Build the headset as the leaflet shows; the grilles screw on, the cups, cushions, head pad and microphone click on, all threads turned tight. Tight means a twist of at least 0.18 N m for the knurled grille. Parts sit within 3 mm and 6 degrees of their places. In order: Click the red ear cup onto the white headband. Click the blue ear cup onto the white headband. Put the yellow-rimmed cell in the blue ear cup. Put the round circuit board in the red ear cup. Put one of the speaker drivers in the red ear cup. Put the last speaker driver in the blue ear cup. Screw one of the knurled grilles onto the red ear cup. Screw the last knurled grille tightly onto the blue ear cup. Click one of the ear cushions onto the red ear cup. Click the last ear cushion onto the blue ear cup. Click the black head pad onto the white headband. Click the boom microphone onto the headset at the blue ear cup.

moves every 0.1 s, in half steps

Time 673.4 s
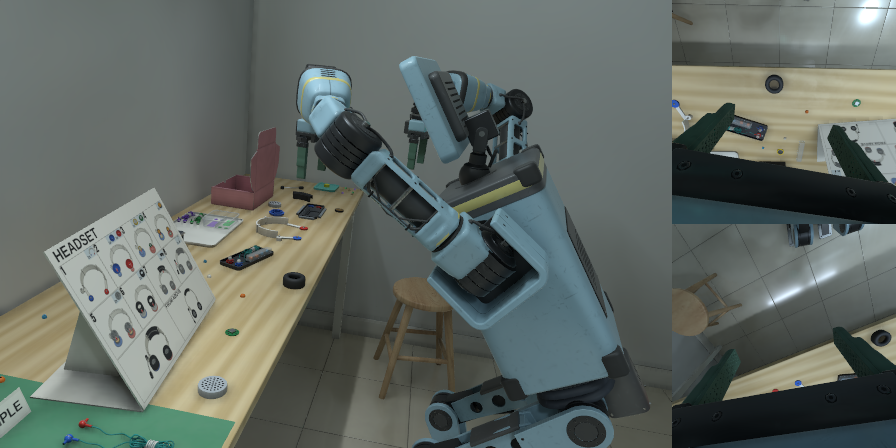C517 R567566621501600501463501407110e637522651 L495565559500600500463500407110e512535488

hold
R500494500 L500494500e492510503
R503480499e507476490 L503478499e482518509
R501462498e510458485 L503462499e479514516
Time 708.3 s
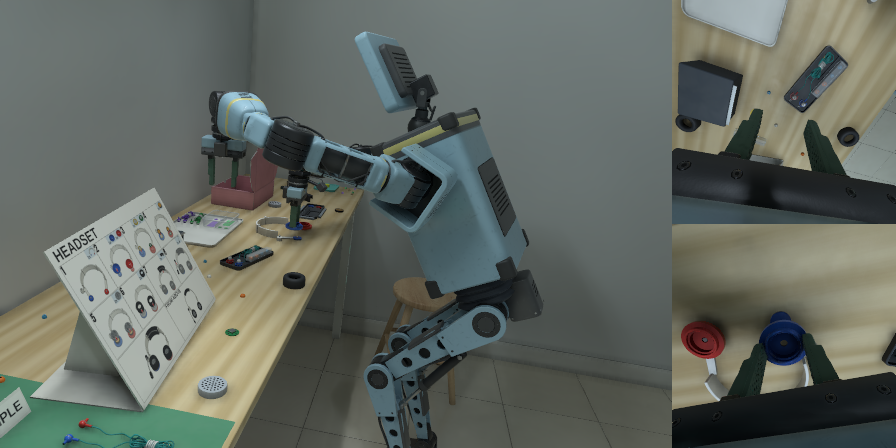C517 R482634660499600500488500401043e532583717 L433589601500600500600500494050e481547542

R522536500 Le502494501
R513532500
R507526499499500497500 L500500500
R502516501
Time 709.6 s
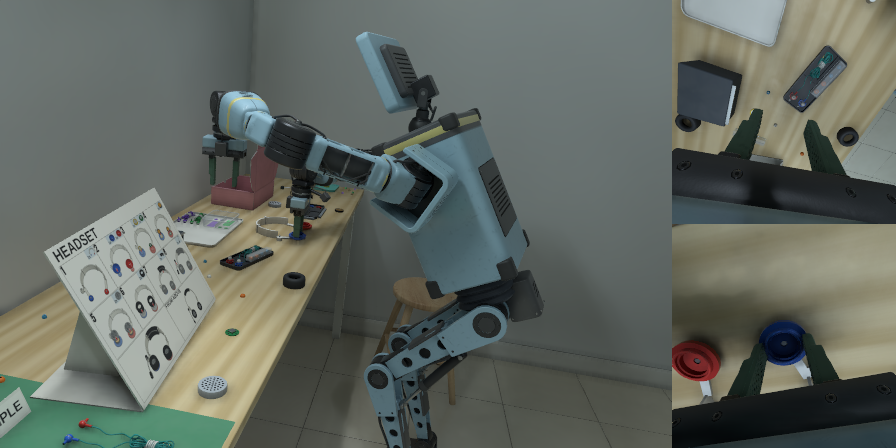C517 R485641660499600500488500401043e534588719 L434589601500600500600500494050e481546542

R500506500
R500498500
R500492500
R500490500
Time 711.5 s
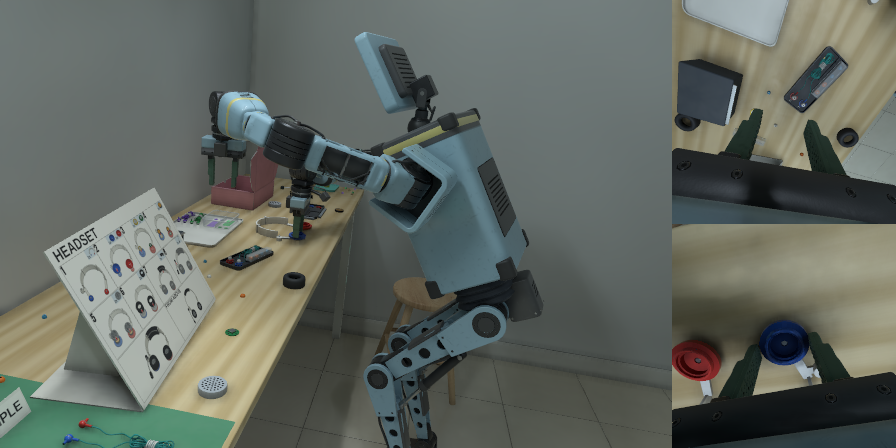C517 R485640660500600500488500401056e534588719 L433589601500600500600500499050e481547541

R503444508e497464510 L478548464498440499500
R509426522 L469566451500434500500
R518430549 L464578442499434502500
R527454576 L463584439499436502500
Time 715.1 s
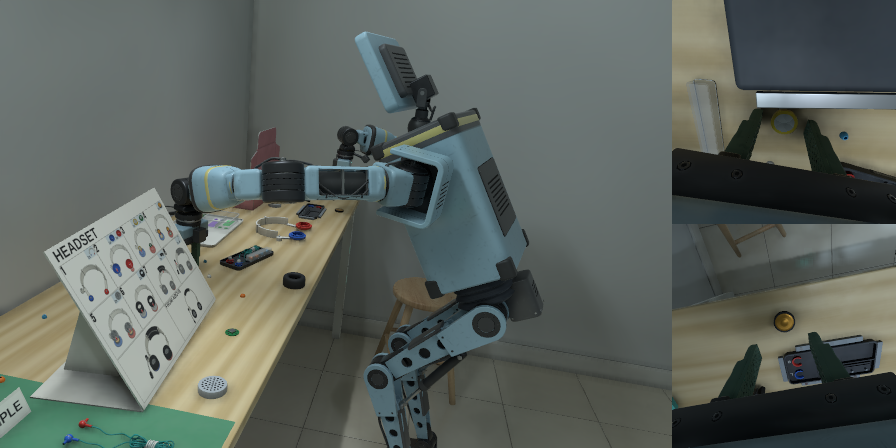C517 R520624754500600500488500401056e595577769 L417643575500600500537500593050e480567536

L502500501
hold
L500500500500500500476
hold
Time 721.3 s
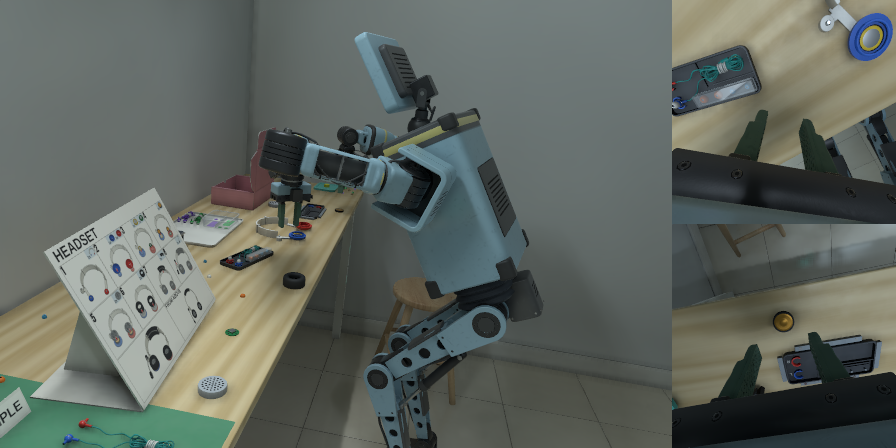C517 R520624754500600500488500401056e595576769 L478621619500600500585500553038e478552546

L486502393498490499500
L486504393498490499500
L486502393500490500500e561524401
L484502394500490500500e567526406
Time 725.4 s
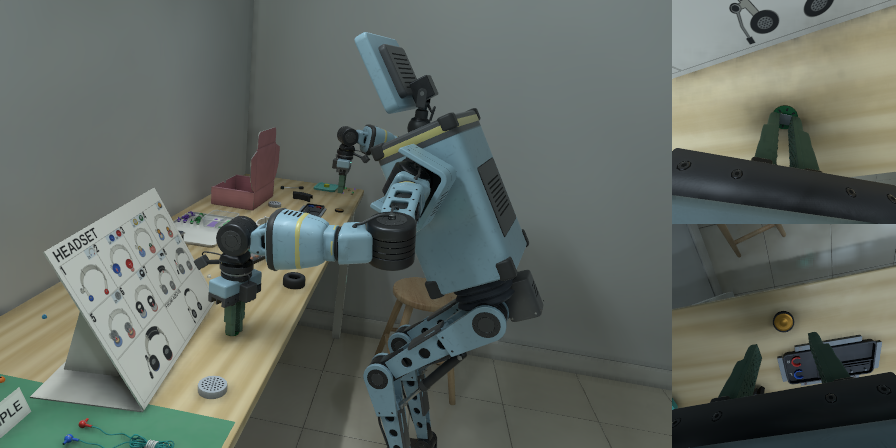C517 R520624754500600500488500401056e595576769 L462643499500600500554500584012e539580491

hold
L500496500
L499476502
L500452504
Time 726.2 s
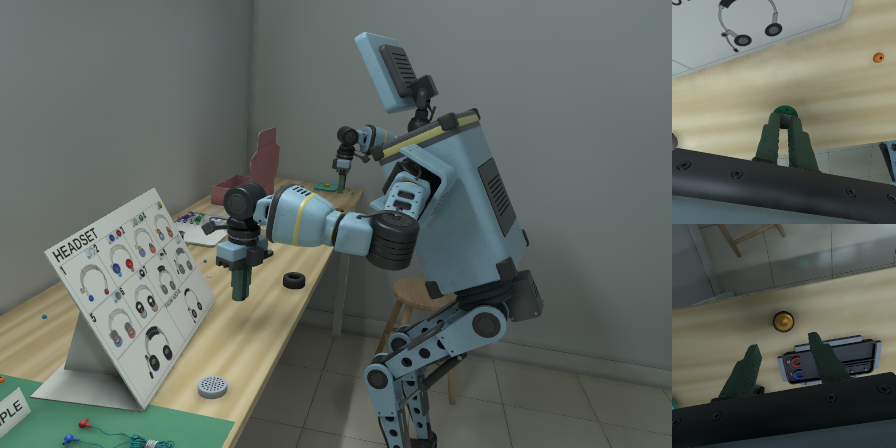C517 R520624754500600500488500401056e595576769 L464626510500600499554501584012e539580491

L518486607501502498500e483494503
L518496607e475494505
L518502607
L517500609
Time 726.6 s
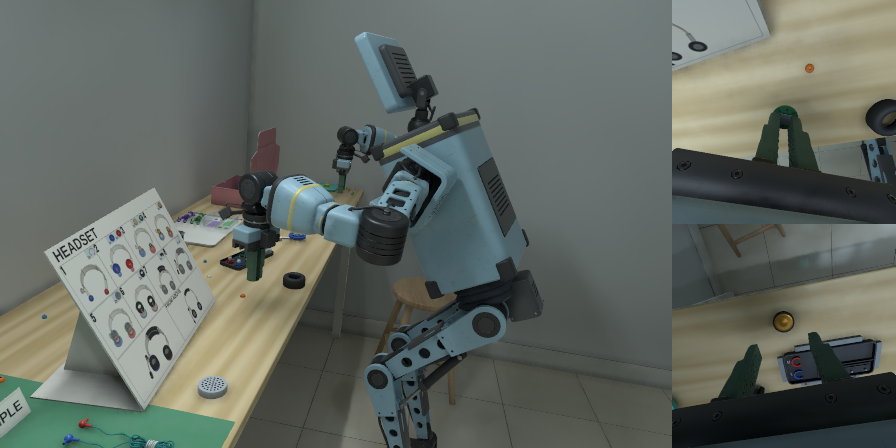C517 R520624754500600500488500401056e595576769 L468624533500600499555501584012e534578492

L519500610
L517498609503502499500
L518498607
L518500607500502500500
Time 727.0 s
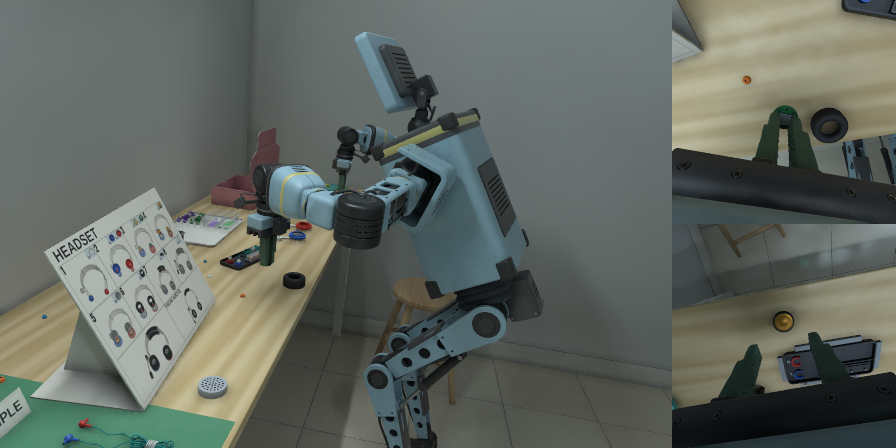C517 R520624754500600500488500401056e595576769 L472624557500600500556500583012e522573496

L518500607
L517500609
Re500502500 L518500607e419466556
L519500606e419462565
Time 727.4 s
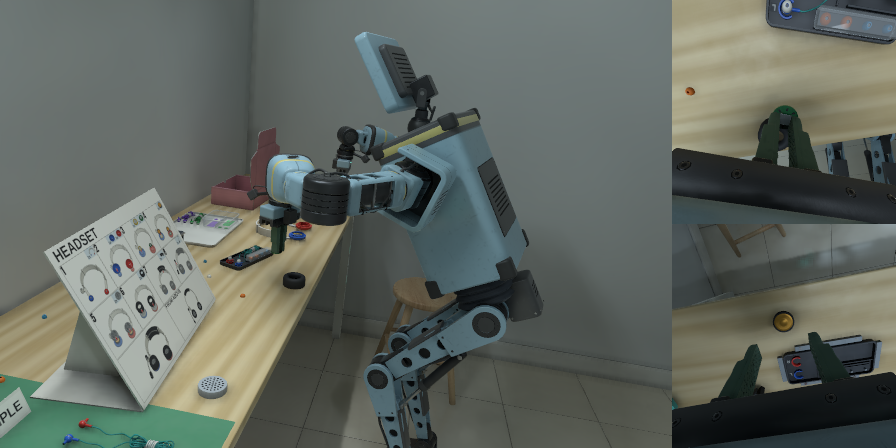C517 R520624754500600500488500401056e595576769 L476624580500600499556501583012e504567506

L518496607502502501500e419460578
L518498607
L518498607
L518500607
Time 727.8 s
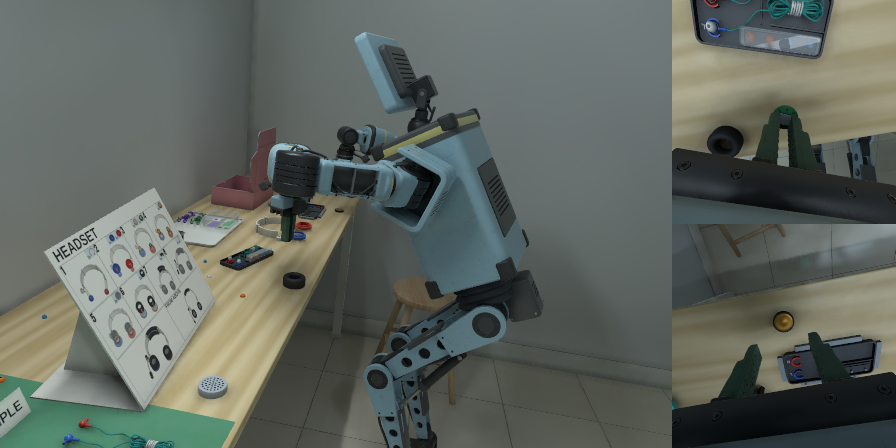C517 R520624754500600500488500401056e595577769 L481624604500600499557501582012e487559525

L518500607
L517500609500502500500e449480611
L517500609e459478614
L517500609e469484612
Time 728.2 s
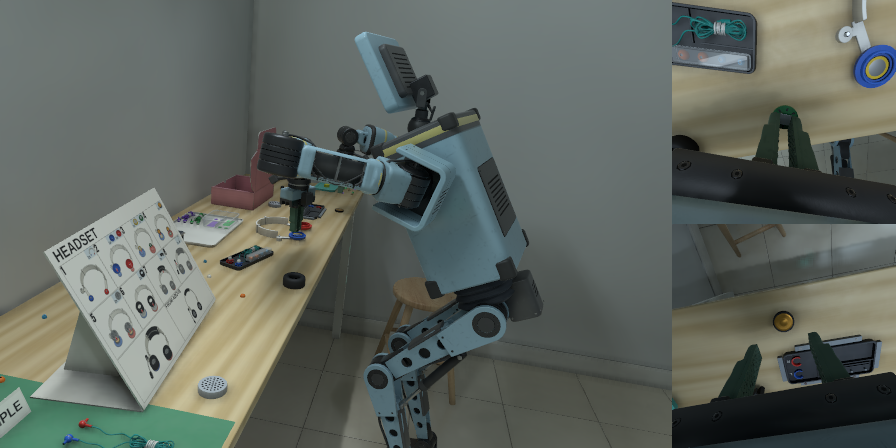C517 R520624754500600500488500401056e595576769 L485624627500600499558501582012e476555550

L518500607e478494612
L518498607502502501500e487496612
L518498607e494500606
L518500607e502502608
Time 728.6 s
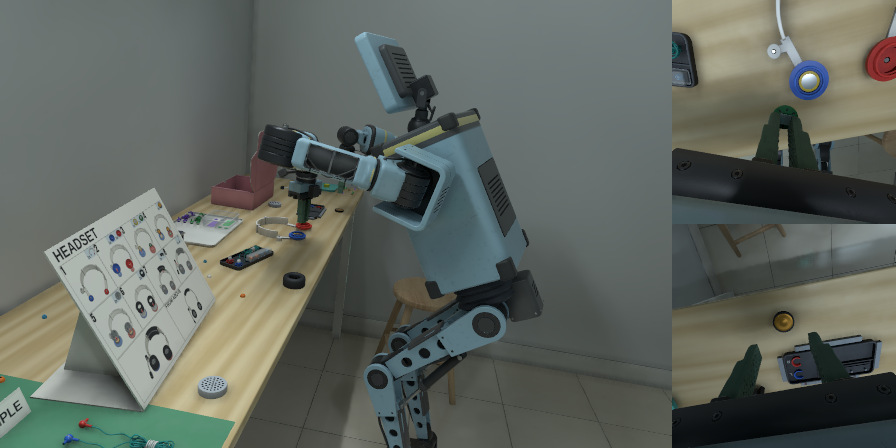C517 R520624754500600500488500401056e595576769 L489624651500600499558501581012e473554574

L516502606e509504607
L516504606502502501500e516508606
L518514603e520518599
L515526595e523520592
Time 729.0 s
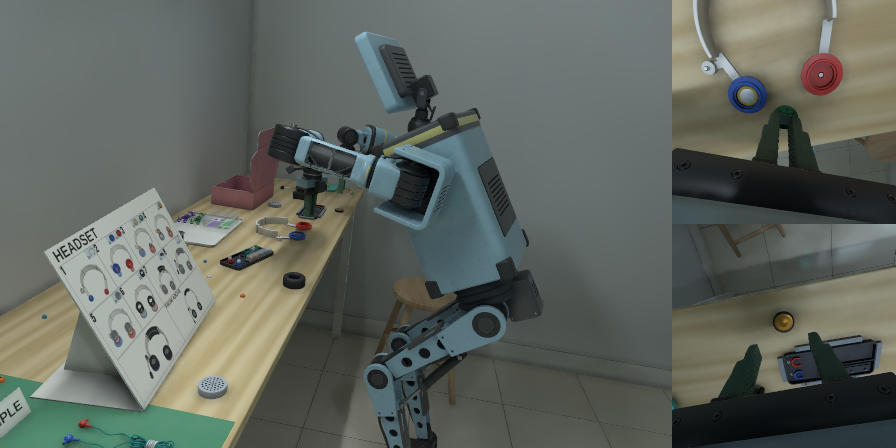C517 R520624754500600500488500401056e595576769 L493626673500600499559500581012e476556597

L511530572e522524569
L507530548500502500500e516520544
L502518523e509510522
Le502506505
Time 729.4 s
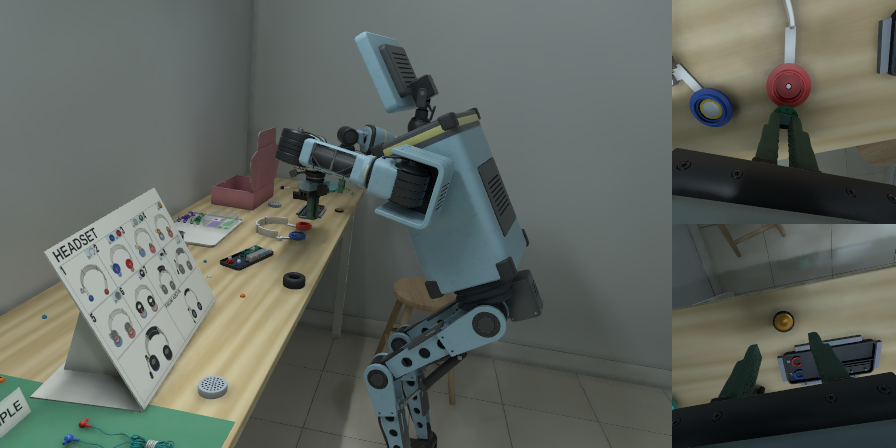C517 R520624754500600500488500401056e595576769 L495631683500600499560500580012e480560609

hold
hold
hold
hold
L487510509
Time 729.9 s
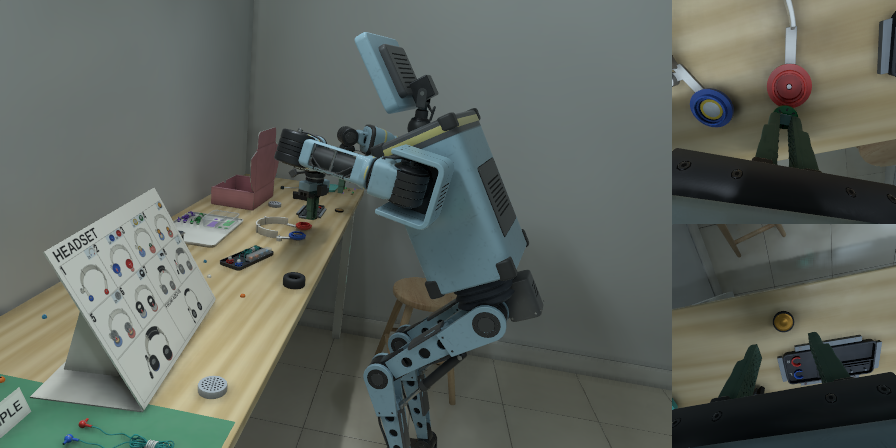C517 R520624754500600500488500401056e595576769 L494631682500600499560500580012e480560609

L476520517
L476524517
L482522513502500501500
L489518508
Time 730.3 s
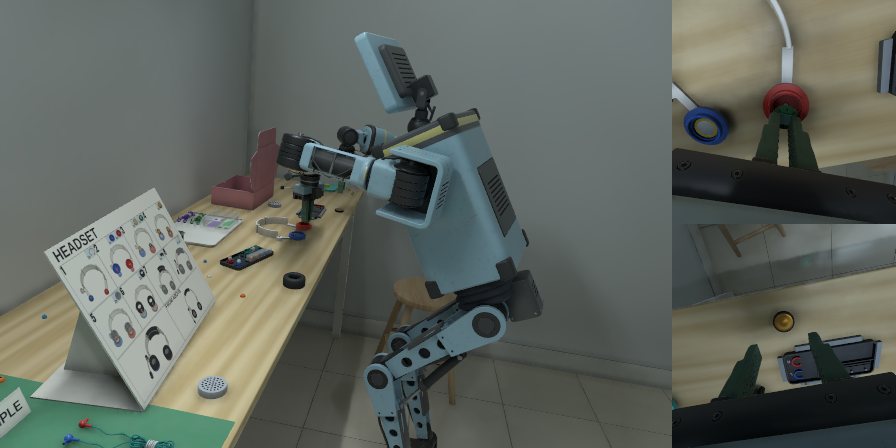C517 R520624754500600500488500401056e595576769 L490635686500600500560500580012e481564611

L496514504
L498512504
L499508502
L500504500
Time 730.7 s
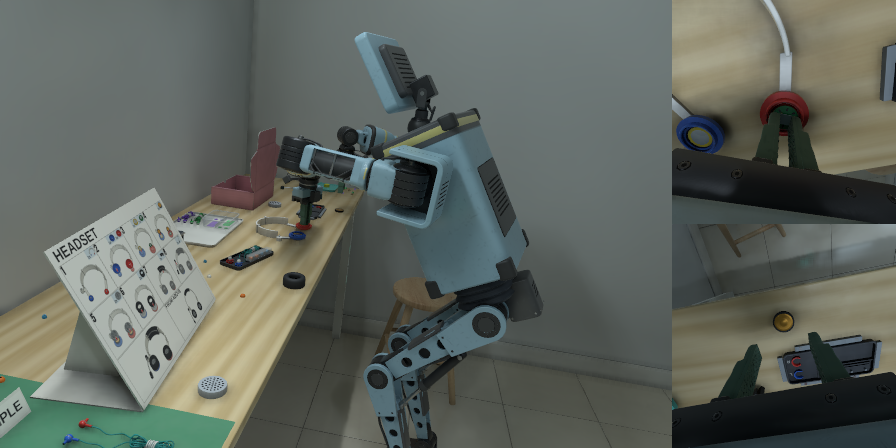C517 R520624754500600500488500401056e595576769 L489638687500600500560500580012e481565612

hold
hold
L500500500500500500510
hold
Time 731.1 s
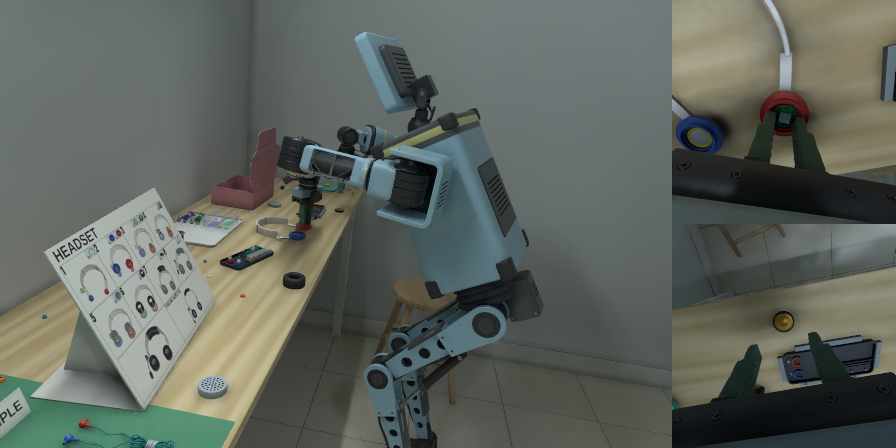C517 R520624754500600500488500401056e595576769 L489638686500600500560500580022e481565612

hold
hold
L500496500
L500484500
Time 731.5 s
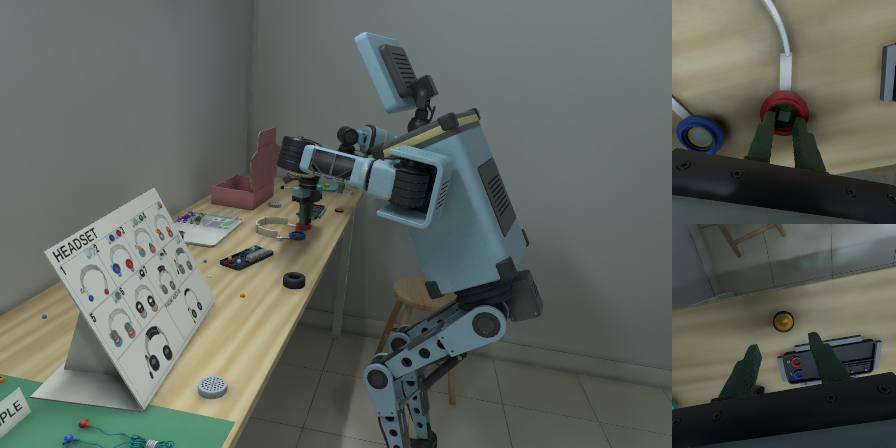C517 R520624754500600500488500401056e595576769 L489637686500600500560500580022e481565612

L500470500
L500456500
L500448500
L500452500
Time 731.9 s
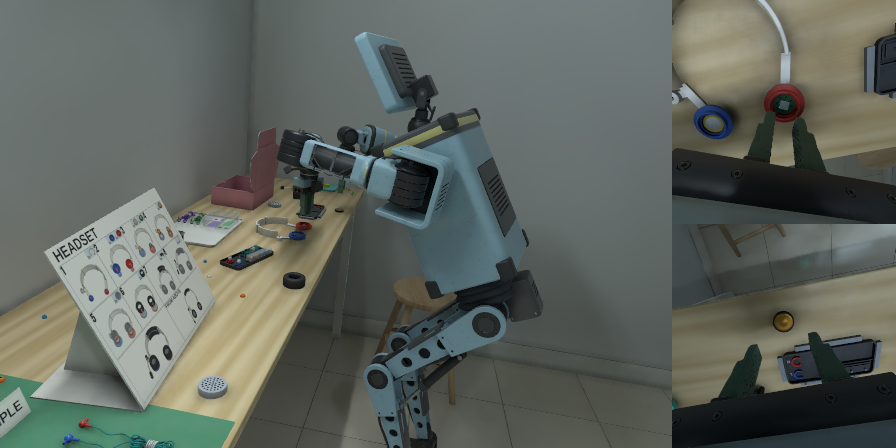C517 R520624754500600500488500401056e595576769 L489628686500600500560500580022e481561611

L500466500
L500482500
hold
L500500500
hold
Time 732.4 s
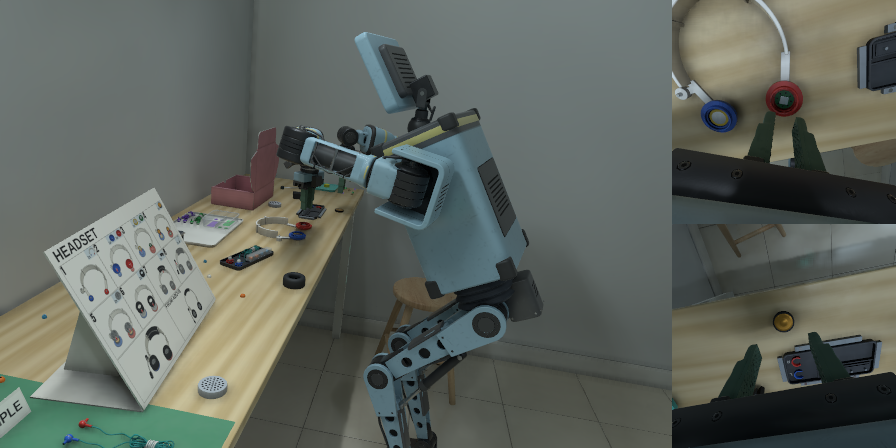C517 R520624754500600500488500401056e595576769 L489624686500600500560500580022e481558610

R500504500
R500522500
R502544501
R502562501
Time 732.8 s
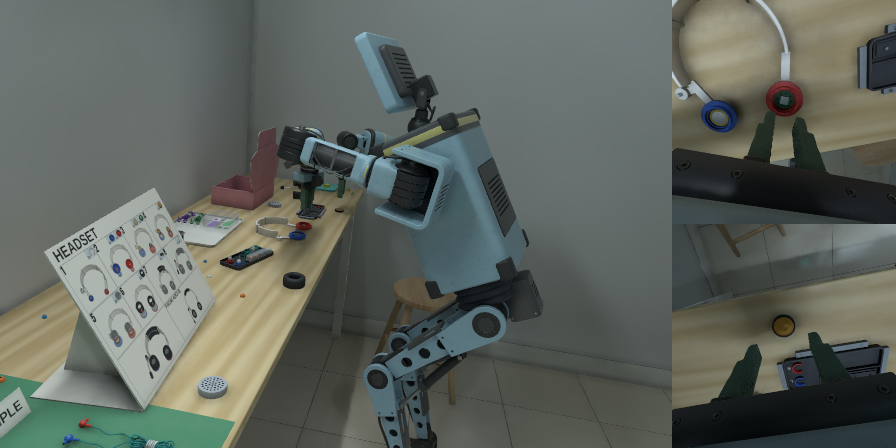C517 R520630754500600500488500401056e596578769 L489624686500600500560500580022e481558610

R502570501
R500564500
R500550500
R500532500
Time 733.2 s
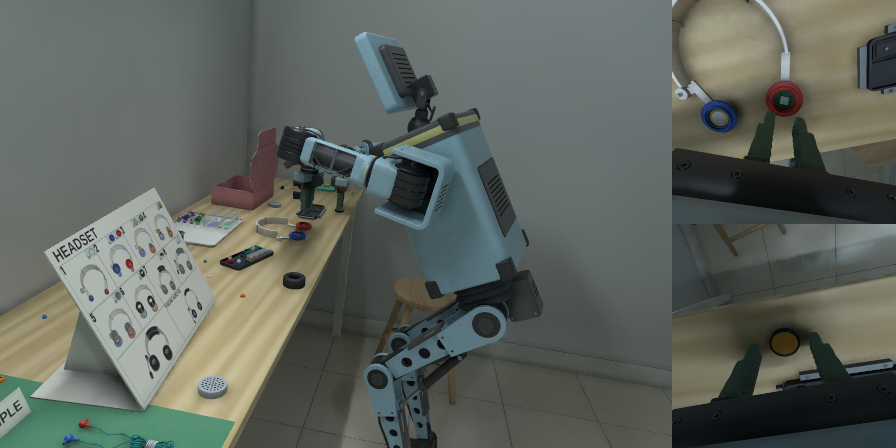C517 R520643754500600500488500401056e596583768 L489624686500600500560500580022e481558610

R500520500
R500510500
hold
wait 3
R500500500500500500475
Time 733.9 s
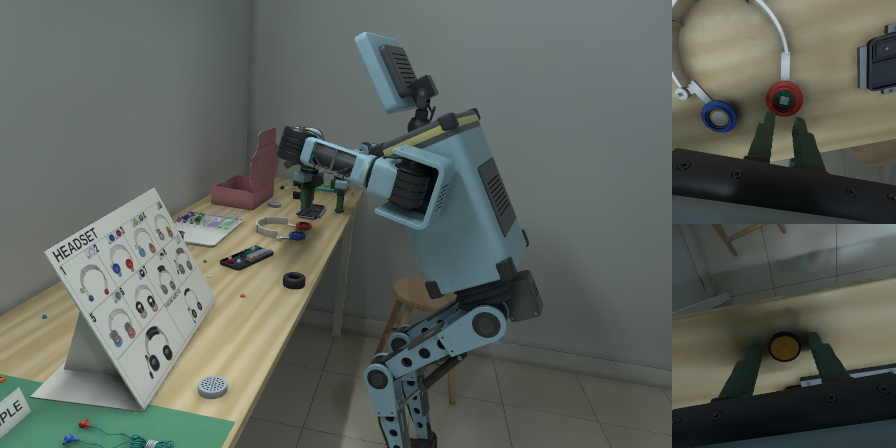C517 R520644754500600500488500401056e596584768 L489624686500600500560500580022e481558610

hold
hold
hold
hold
hold
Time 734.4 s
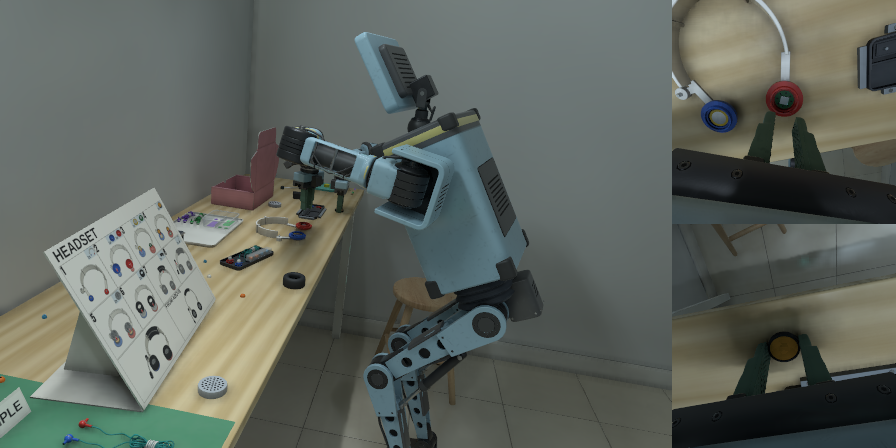C517 R520644754500600500488500401035e596584768 L489624686500600500560500580022e481558610

R500486500 L494500490
R500464500 L483500471
R496438494 L468498448
R490420479e484472501 L453498429
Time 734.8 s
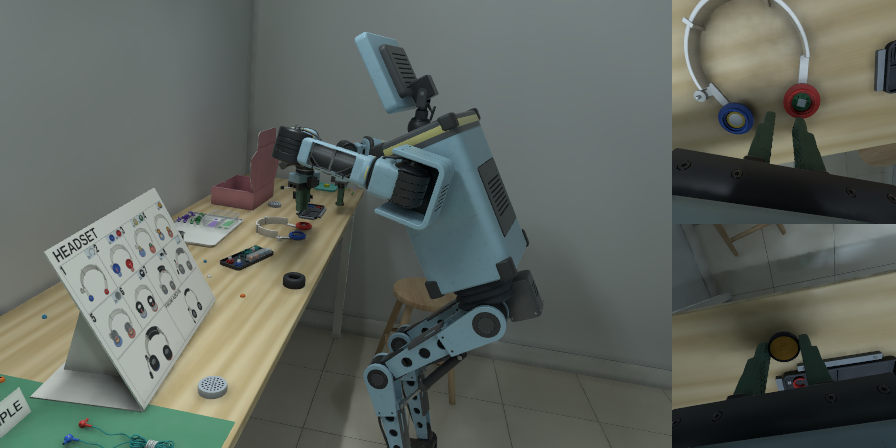C517 R520635753500600500488500401035e596582768 L484624679500600500560500580022e479558604

R477424457e460470496 L445498417
R461446431 L444498412
R452470413 L444498412e483492413
R448486407 L444498412e486494415
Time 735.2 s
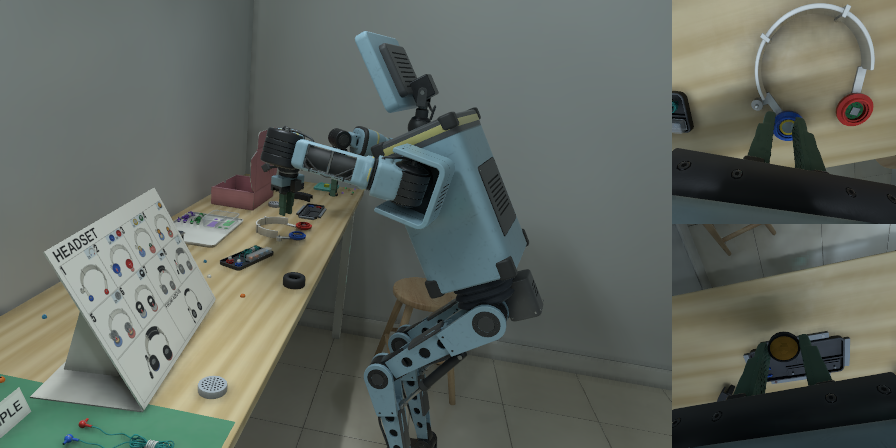C517 R511624738500600500488500401035e585578766 L472623660500600500560500580022e473557586

R448494407500498500500e453500486 L445498412e493496416
R449500405e418510463 L445500412
R446496406e411512454 L452496427
R445498403e416506449 L463498444
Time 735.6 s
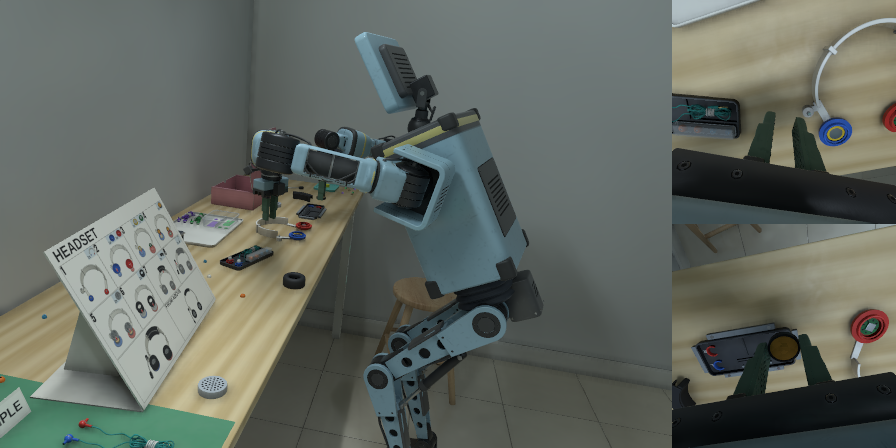C517 R499624718500600500489500401035e567579758 L461623643500600500560500580022e473557569

R446498406 L477498466
R448502407 L492500485
R449510410
R450520412
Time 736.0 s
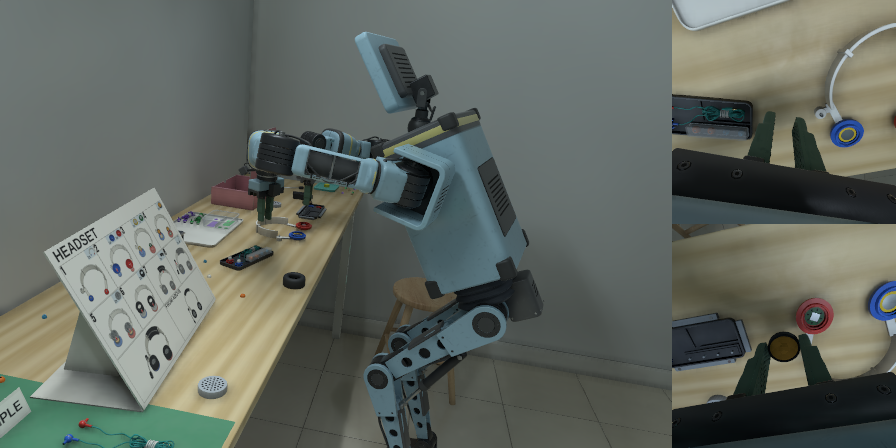C517 R488625698500600501489501401035e550580745 L459623640500600500560500580022e473557564

R459528426
R470530447e466510456
R484524470e481504475
R493512487
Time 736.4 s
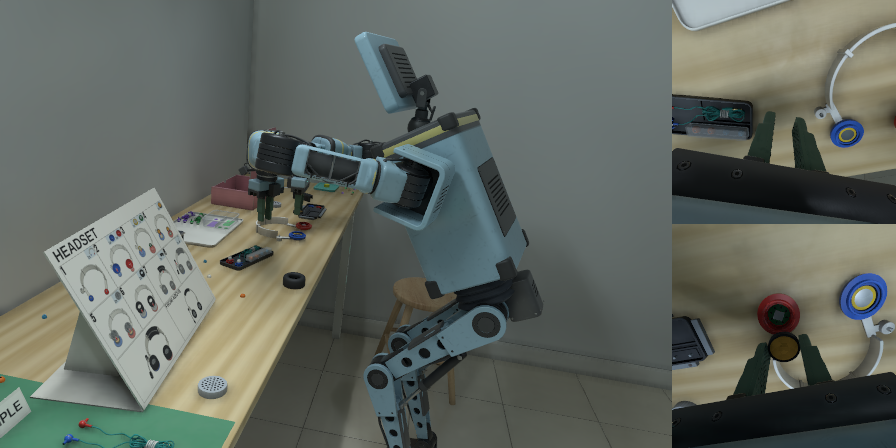C517 R482631688500600501489501401035e542582736 L459623640500600500560500580022e473557565

hold
R500500500498500499500
hold
hold
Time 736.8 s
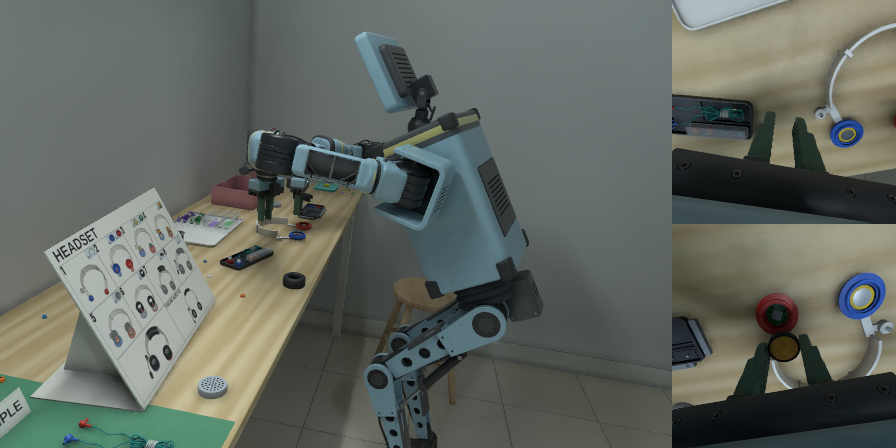C517 R482631687500600500489500401035e542582735 L459623640500600500560500580022e473557565

R515512501
R530524502
R530528502
R523526503
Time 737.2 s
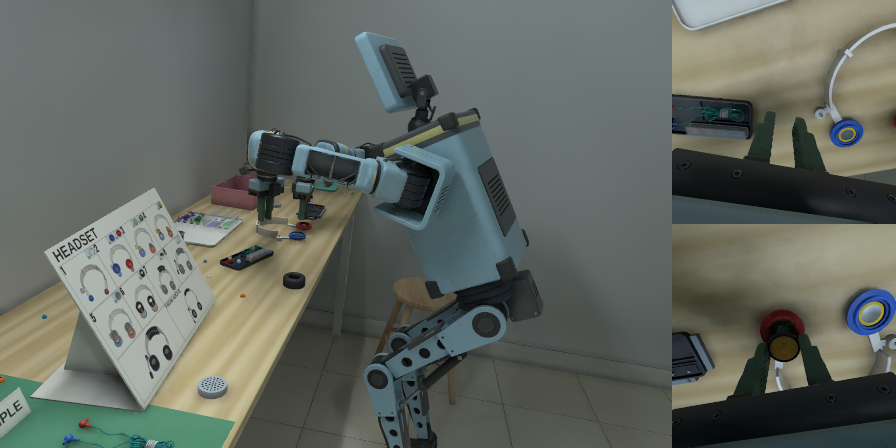C517 R487635688500600500489500401035e545585738 L459623640500600500560500580022e473557565

R515524501
R506520501
R502514501
R500510500
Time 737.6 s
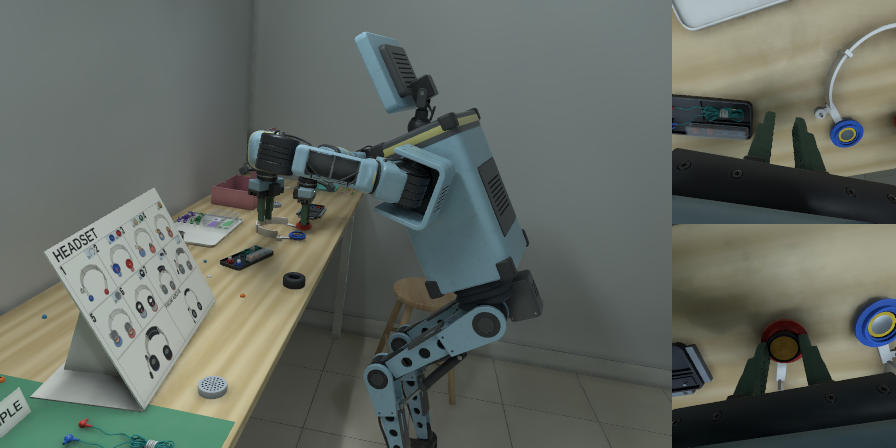C517 R489639688500600500489500401035e546587739 L459623640500600500560500580022e473557565

hold
hold
R499500497
hold
hold
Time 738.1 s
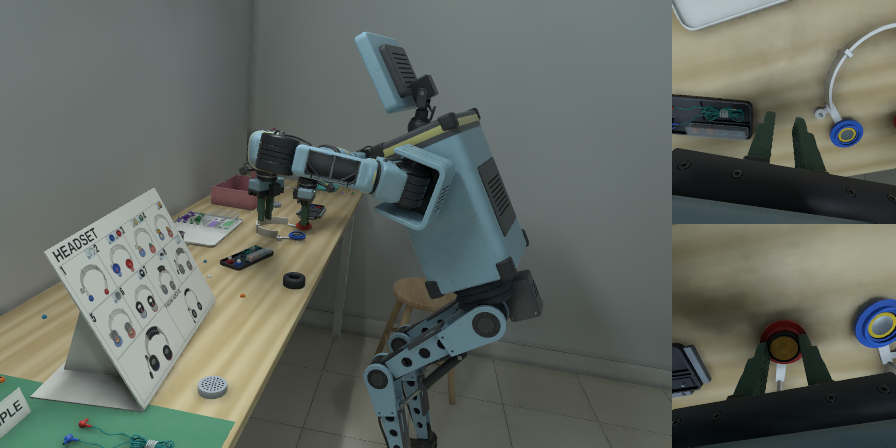C517 R489640688500600500489500401035e546588739 L459623640500600500560500580022e473557565

hold
R500500500500500500517 L500500500500500500534
hold
hold
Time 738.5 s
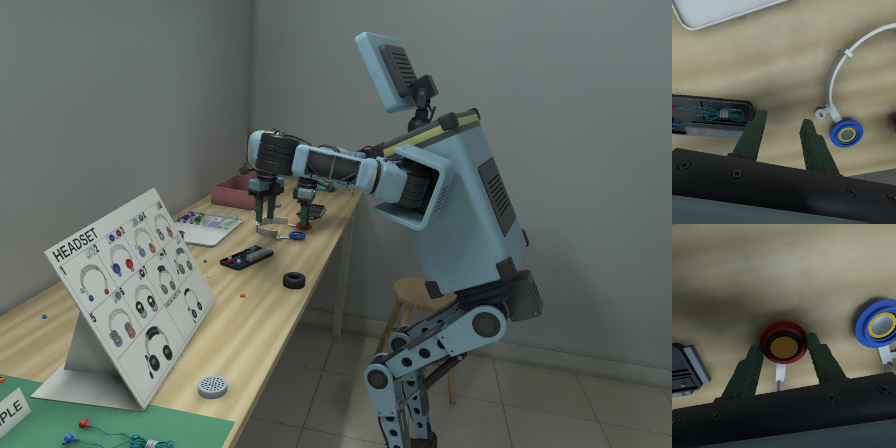C517 R489640688500600500489500401052e546588739 L459623640500600500560500580047e473557565

hold
hold
hold
R500488500 L504494488500498500500
R500466500 L512486468500492500500
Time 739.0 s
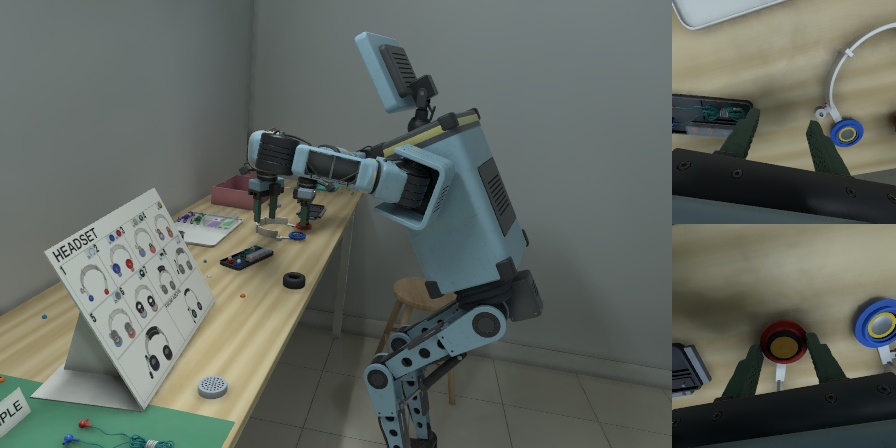C517 R489639688500600500489500401052e546587739 L459623639500600500559500581056e473557564

R505444507500504500500 L520478441500490500500
R512428521500510500500 L529470419500490500500
R520432546500514500500e524460537 L535464408501488498500
R533456572500514500500 L537462404499488497500
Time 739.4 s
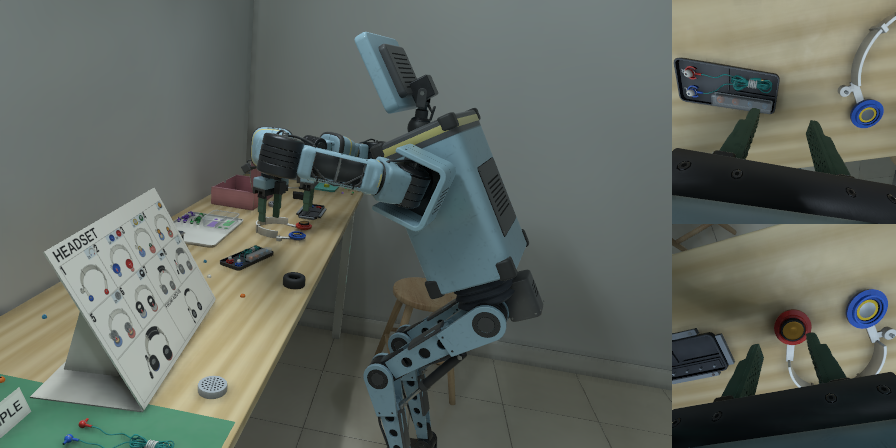C517 R491625692500600500483500402052e548580743 L465617623500600501552500585056e477555547

R540482589501514498500 L538462401498490499500e545492402
R542498595501514498500 L538462401498490499500e551494407
R543506593500514500500 L537464402498488499500
R542506590500514500500 L537464404499488497500
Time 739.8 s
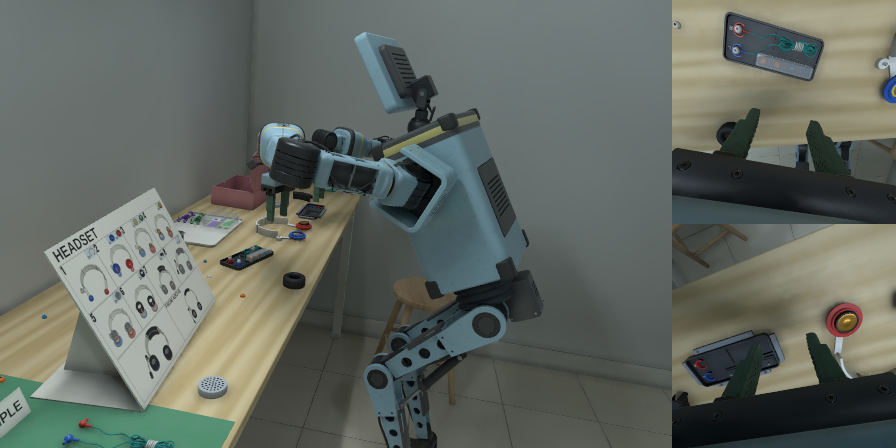C517 R500623712500600500472500404052e563580756 L473609602500600500545500589056e488554526

R537506579500514500500 L531468415499488497500
R526504560500514500500 L524474434498490499500
R517504538501512498500 L514484458498492499500
R507502517 L506494483
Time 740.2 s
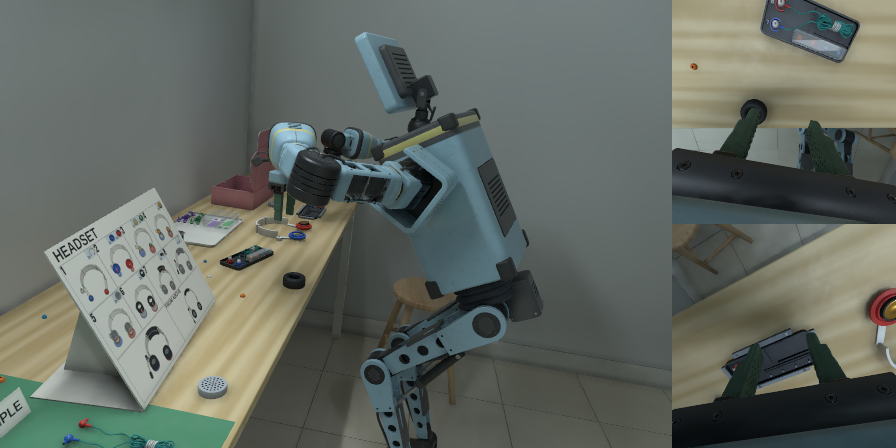C517 R507624725500600500463500407052e573580762 L478603587500600500538500592056e498558513

hold
hold
L500500500
B501501501
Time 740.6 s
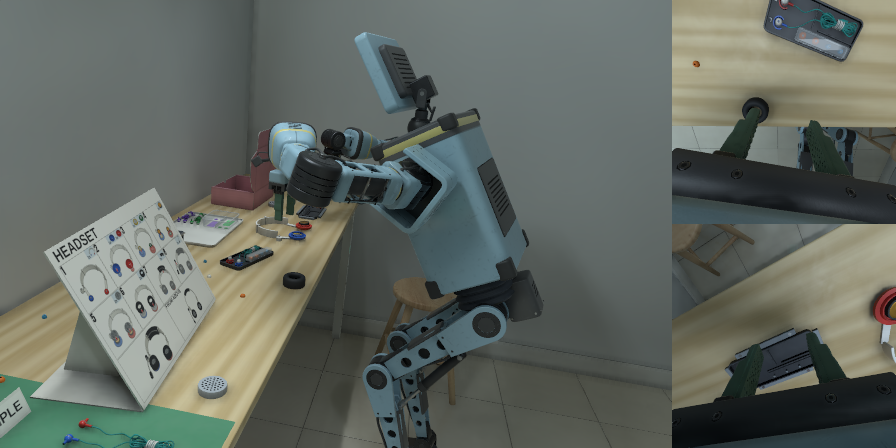C517 R507624726501600500462500407052e573580762 L478603587500600500538500593056e498558513

B503505503
R498500499 B507510507
B510515511
B513520514
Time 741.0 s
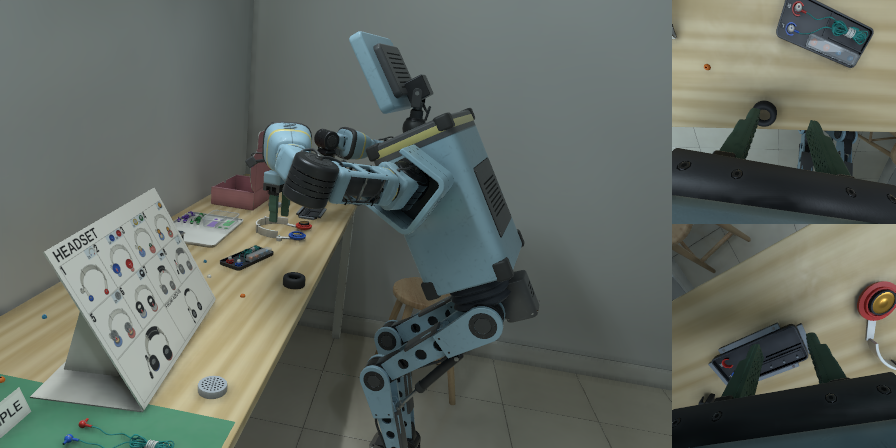C517 R499624721500600500465500407052e567580759 L474603581500600500536500593056e496558509

B515525517
B518529520
B519532522
B521534524
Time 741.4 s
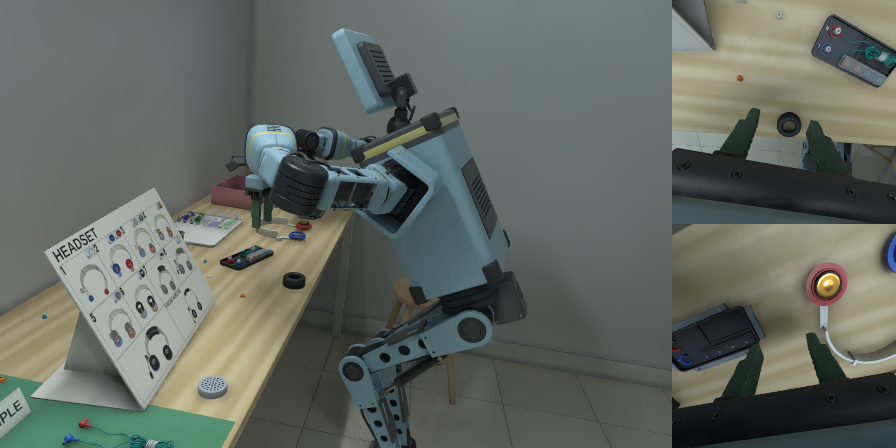C517 R481624706501600500470500405052e547580749 L464603565500600500530500595056e491558495

B522536525
B523537526
B522537526
B522537525
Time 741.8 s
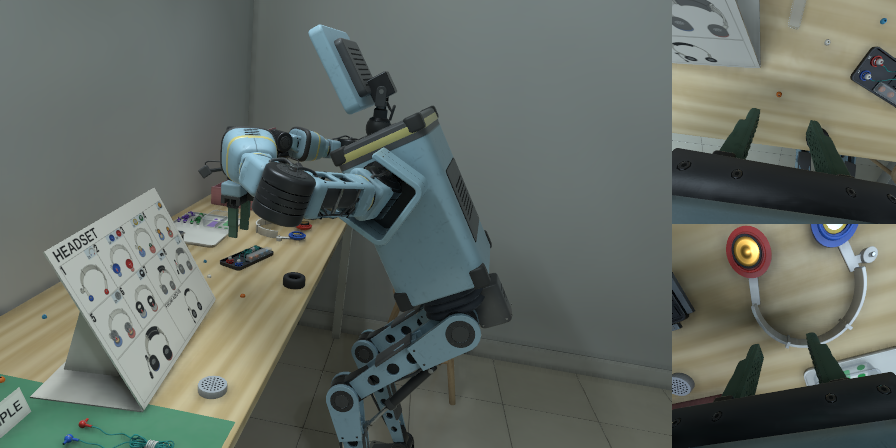C517 R459624686501600500478500402052e522580734 L453603544501600500522500598056e486558476

B521536524
B520533523
B519530521
B517526518
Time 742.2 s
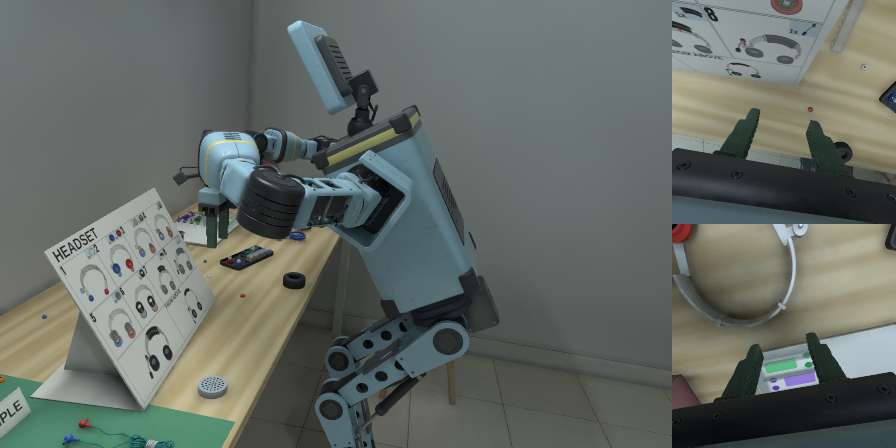C517 R441624667501600500485501401052e500580719 L445603525501600500516500599056e482558459

B514522515
B511517513
B508513509
B504508505
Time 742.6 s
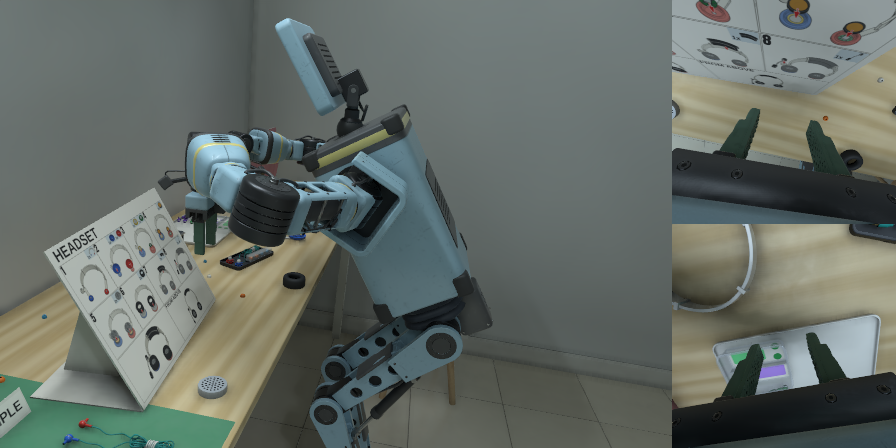C517 R433624657501600500488501401052e488580710 L442603515501600500512500599056e481558450

hold
hold
hold
hold
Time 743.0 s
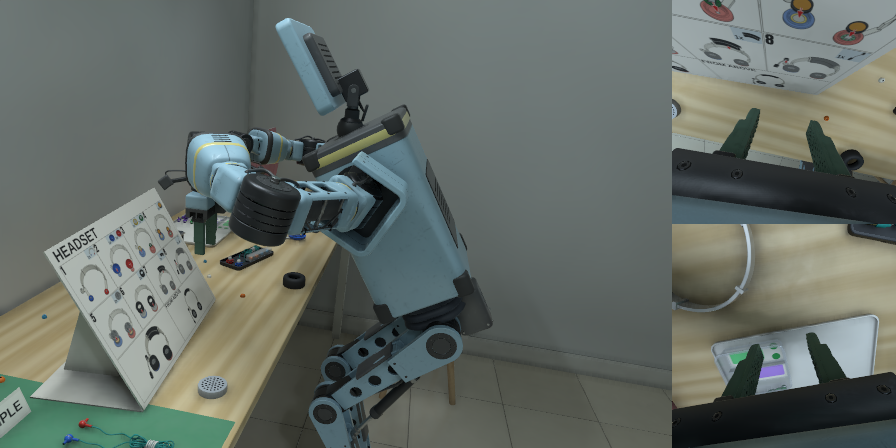C517 R433624657500600500488500401052e488580709 L442603515501600500512500599056e481558449

hold
hold
hold
R507500521500500504518 L500494478
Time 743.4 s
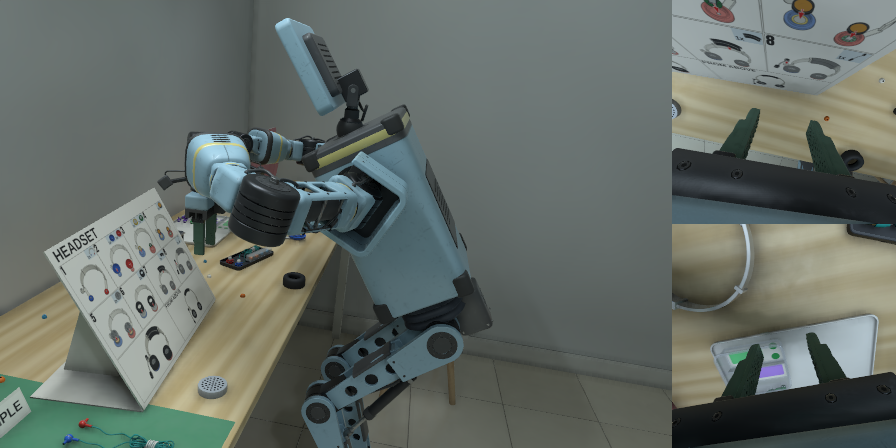C517 R433624657500600500488500401054e488580709 L442603514501600500512500599056e481558449

R513500545500500509500 L497488452
R522500569502500510500 L497482425
R526502587502500510500 L495480408
R529500595502500510500 L495480399
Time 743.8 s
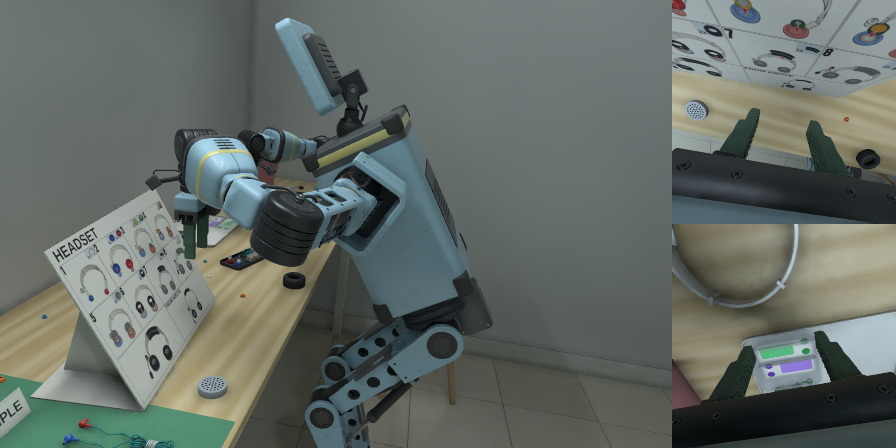C517 R438624673493600501488500401070e500580718 L441599497501600500512500599056e491563444

R530500597502500510500 L496480395
R529502599502500510500 L495482393
R529500599501500512500e591482532 L495486393
R530500597501500512500e588476526 L494488392
